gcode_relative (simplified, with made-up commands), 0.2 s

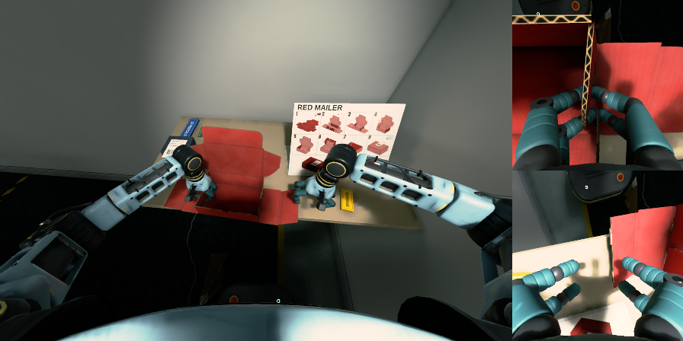R 412 -187 76, 2 11 -99, 25 96 11, 51, tips 19 -29 114, 19 38 122, -19 37 121, -19 -31 115. L 471 206 12, 0 -1 -100, 17 99 -1, 0, tips 18 -3 125, 19 -16 126, -19 -7 125, -19 8 125. Base. Head 0 52. Camera 124 0 618, 62 0 -79, 0 -100 0

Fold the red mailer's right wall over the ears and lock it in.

T1 G91 G1 X2.4 Y10.4 Z-15.5 A3.3 B-0.5 C2.0 S43.2
T1 M100 (thumb) 0.3 1.4 -1.6
T1 M100 (index) 0.0 -4.3 -3.5
T1 M100 (middle) 0.0 -4.3 -3.5
T1 M100 (ring) 0.0 1.4 -0.9
